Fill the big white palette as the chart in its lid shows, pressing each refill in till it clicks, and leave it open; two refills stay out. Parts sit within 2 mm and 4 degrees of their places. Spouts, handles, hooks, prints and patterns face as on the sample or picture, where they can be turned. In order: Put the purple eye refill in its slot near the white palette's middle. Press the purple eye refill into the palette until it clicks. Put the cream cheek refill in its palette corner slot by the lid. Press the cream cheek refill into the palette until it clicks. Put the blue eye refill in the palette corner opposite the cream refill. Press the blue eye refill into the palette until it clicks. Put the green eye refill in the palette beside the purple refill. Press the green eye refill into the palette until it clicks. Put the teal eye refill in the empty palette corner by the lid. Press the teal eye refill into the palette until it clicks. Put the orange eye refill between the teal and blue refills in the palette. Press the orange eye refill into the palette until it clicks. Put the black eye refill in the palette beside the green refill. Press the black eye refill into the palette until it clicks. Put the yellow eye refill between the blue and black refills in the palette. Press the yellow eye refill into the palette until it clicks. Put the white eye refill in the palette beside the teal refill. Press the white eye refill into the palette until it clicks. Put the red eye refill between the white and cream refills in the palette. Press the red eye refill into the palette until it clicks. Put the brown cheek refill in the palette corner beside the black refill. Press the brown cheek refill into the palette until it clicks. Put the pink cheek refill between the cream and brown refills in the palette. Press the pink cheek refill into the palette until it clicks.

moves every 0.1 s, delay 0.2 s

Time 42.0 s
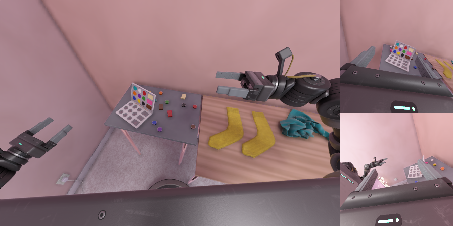C552 R537559327404507527528523593110e644592278 L388601315536507593593491465110e384626200

hold
B500500504
B500500514
B500500529
L499500499 B500500544
R498500500 B500500557
L498500499 B500500566
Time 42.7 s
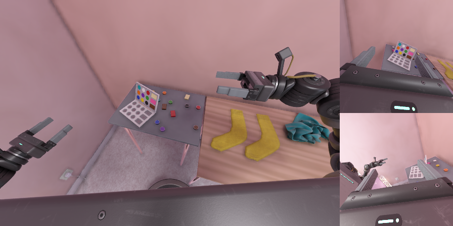C552 R537559327404507527528523593110e644592275 L388601315536507593593491465110e383626202

L499500499 B500500572
R499500500 B500500575
B500500577
B500500575
B500500570
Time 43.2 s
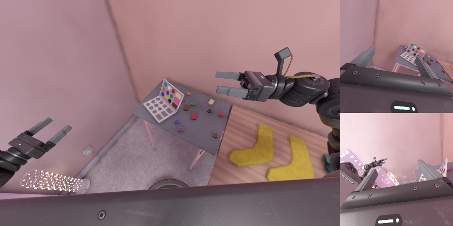C552 R537559327404507527528523593110e643593278 L387601314536507593593491465110e383626199

B500500561
B500500551
B500500538
R502500500 L501500501 B500500524
hold
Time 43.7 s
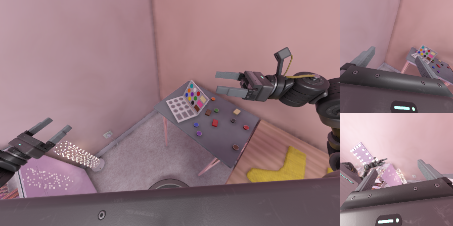C552 R537559327404507527528523593110e643593278 L387601314536507593593491465110e384626199

R502500500 L502500501
hold
hold
L499500500
hold
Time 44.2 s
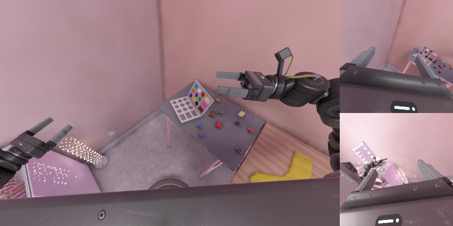C552 R537559327404507527528523593110e643592278 L388601315536507593593491465110e384626200

hold
hold
R501507500500501498460
R502515501500502496460
R503526501500504494460
R504536502499506491460
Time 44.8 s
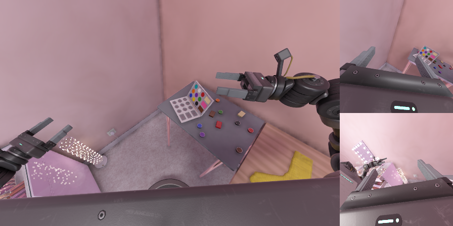C552 R537562327405509529530522593108e644592276 L388601315536507593593491465110e384626200

R505548503499507488460
R506557504498508486465e505500486
R506561504498508485500e511488486
R507562504497509484500e511485490
R508560504496509485500e502498495
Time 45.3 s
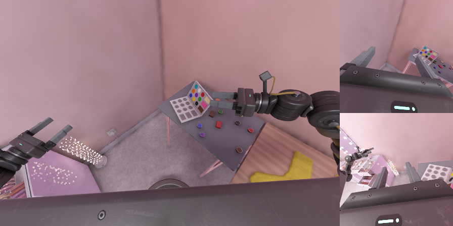C552 R539584329411527538543517589044e646594271 L388601315536507593593491465110e384626200

R508560504496508485500
R508561504495508485500
R508561504495508485500
R508561503494508486500
R508560503494507486500
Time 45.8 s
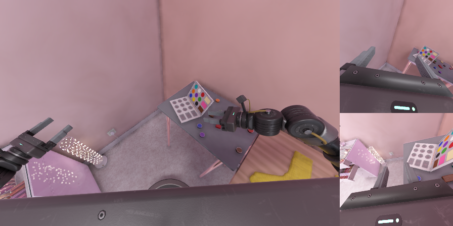C552 R544619331430553548561508579044e644598268 L388602315536507593593491465110e384626200

R508560503493507486500
R508559503493507487500
R507551503494506489500
R506541502495504491500
R504528501496503494500
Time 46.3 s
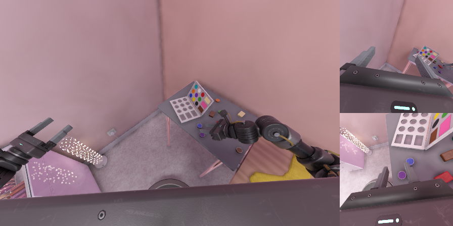C552 R548648333450572548570502571044e636611268 L388602315536507593593491465110e384626200

R502519500497502496500
R501509500
hold
hold
hold
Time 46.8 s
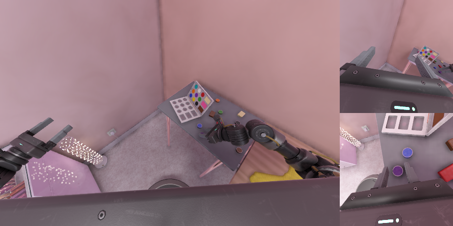C552 R549657333456577546572500569044e633614269 L388602315536507593593491465110e384626200

hold
R500507500500501500500
R500513500
R500513500
R500507501
R499504500
hold
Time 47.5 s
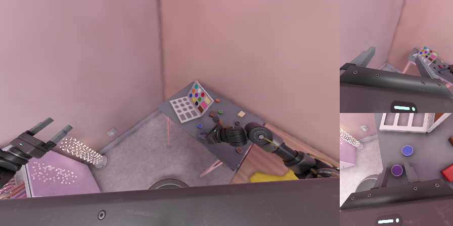C552 R549661333456577546573500568044e632616267 L388602315536507593593491465110e384626200

hold
R501499500500500500476
hold
R500500500
hold
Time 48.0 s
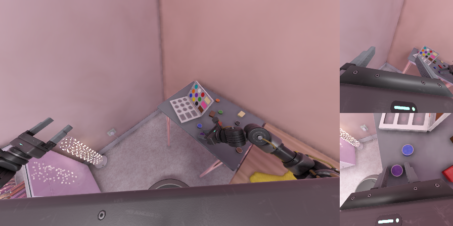C552 R549662333456577546573500568035e631617266 L388602315536507593593491465110e384626200

R500499500
R500495500
R499489502
R496483508
R493479516
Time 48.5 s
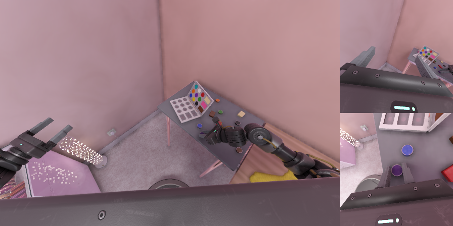C552 R549660333456577546573500568030e632616268 L388602315536507593593491465110e384626200

R488479529500501500500
R483483540
R480488546500502500500
R479492547
R479495548500502500500
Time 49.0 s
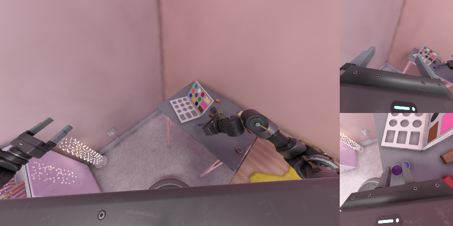C552 R543651347457577547574500568030e623614286 L388602315536507593593491465110e384626200

R479498548
R479501548
R480502548501502499500
R480505548
R480507546501502500500
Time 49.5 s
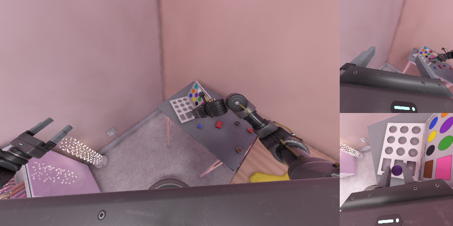C552 R533650369458577547575501566030e610613300 L388602315536507593593491465110e384626200

R483509539
R487509531500502500500
R492508521
R495507514
hold
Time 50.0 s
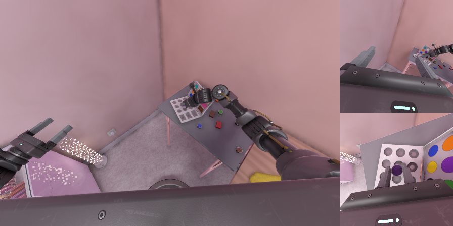C552 R523654391459577549577500564030e593610313 L388602315536507593593491465110e384626200

hold
R501500500
hold
hold
hold
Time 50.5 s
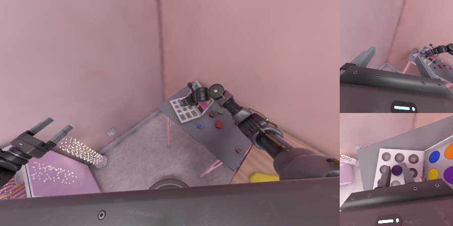C552 R522655394460577549577500563030e592610313 L388602315536507593593491465110e384626200

R500505500
R499510500e497508496
R499511499e497508495
R499509499
R500506500
R500507500500500500510
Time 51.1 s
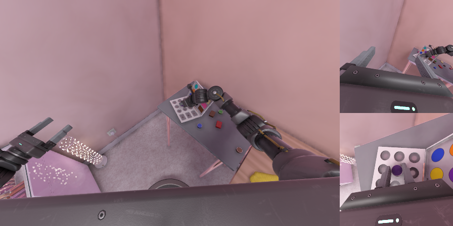C552 R522659394460577549577500563030e591612312 L388601315536507593593491465110e384626200

R500505500500500500505
hold
hold
R500500501
R500495501
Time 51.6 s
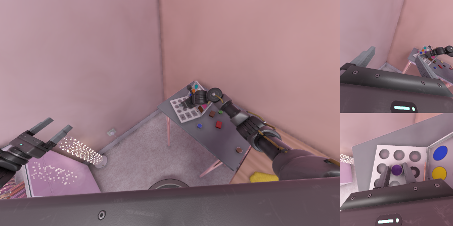C552 R522661394460577549577500563035e590613312 L388601315536507593593491465110e384626200

R499489501
R499488501
R500492500500500500483
hold
R500501500
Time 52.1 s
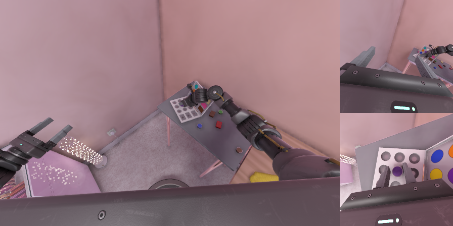C552 R522657394460577549577500563035e591611313 L388601315536507593593491465110e384626200

R500503500
R500504499
R500504499
R500506500
R500509501
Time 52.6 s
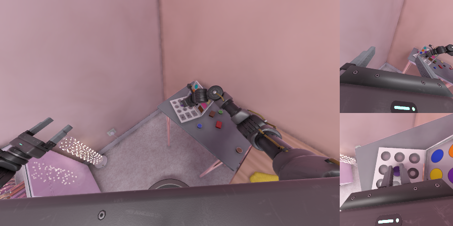C552 R522658394460577549577500563018e591611312 L388601315536507593593491465110e384626200

R500511501
R500511500
hold
hold
R500516501
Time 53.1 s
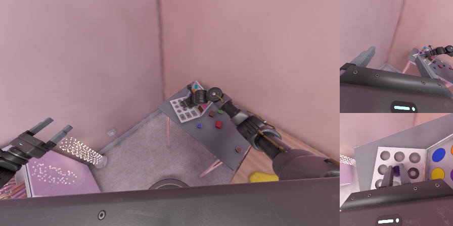C552 R522659395459576550577500563018e591612313 L388601315536507593593491465110e384626201

R500520501499500499500
R500521501
hold
hold
hold
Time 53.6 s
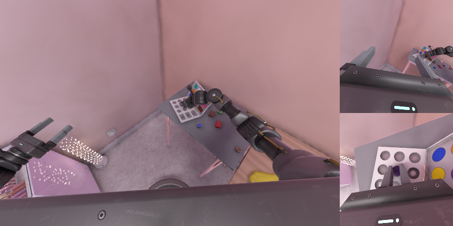C552 R521659396459575551577499563018e591613313 L388601315536507593593491465110e384626202

R500511501
R500501500
R501494499
R502487496499500499540
R507481485500501500540
